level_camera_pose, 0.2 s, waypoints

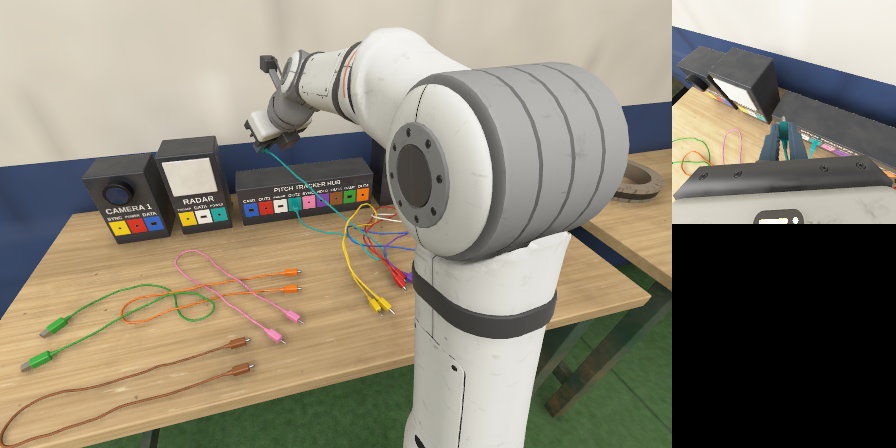R -153 279 631, -50 69 53, 72 0 69, 12. Base. Head -12 38. Camera 530, 0 61 79, 100 0 0
R462570408450569553572500569012 B500500500 E500500

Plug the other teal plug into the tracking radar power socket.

R448573405458568559582501558000
